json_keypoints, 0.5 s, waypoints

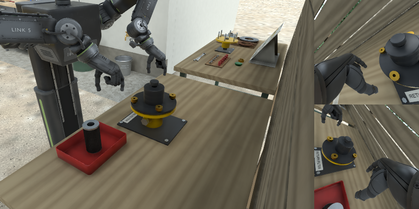R 470 -206 252, 0 1 -100, 82 57 1, 41, tips 13 3 105, 13 75 106, 5 37 62, -8 33 55, -18 33 50. L 455 114 195, -1 0 -100, -96 -28 1, 39, tips 13 -4 105, 12 -75 106, 6 -36 61, -8 -34 52, -18 -33 47. Base. Camera 906 -682 572, -42 75 -51, 86 51 4
{"right": {"points": [469.2, -206.8, 371.7, 444.6, -223.4, 251.5, 494.5, -188.8, 251.9], "thumb": [12.6, 2.8, 104.7], "index": [13.0, 75.4, 105.6], "middle": [5.0, 36.8, 61.9], "ring": [-8.0, 33.4, 55.3], "little": [-18.2, 32.6, 50.0]}, "left": {"points": [456.3, 114.3, 315.0, 426.4, 105.5, 195.4, 482.8, 122.3, 194.6], "thumb": [12.8, -4.3, 104.9], "index": [12.4, -75.1, 105.6], "middle": [5.7, -36.4, 61.4], "ring": [-8.1, -33.8, 52.4], "little": [-17.9, -32.8, 47.3]}, "base": [0.0, 0.0, 0.000]}

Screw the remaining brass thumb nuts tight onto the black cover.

{"right": {"points": [469.8, -205.8, 371.9, 444.8, -222.8, 251.9, 494.4, -188.2, 251.9], "thumb": [12.9, 3.2, 104.5], "index": [13.1, 75.6, 105.1], "middle": [5.0, 36.8, 62.0], "ring": [-8.0, 33.7, 54.9], "little": [-17.9, 32.7, 49.4]}, "left": {"points": [463.4, 182.2, 352.8, 433.7, 191.1, 233.0, 491.1, 173.1, 232.5], "thumb": [12.8, -3.0, 104.8], "index": [12.4, -76.0, 105.6], "middle": [5.7, -36.6, 61.7], "ring": [-8.1, -33.7, 55.8], "little": [-17.6, -32.4, 49.8]}, "base": [-0.1, 0.0, 0.000]}
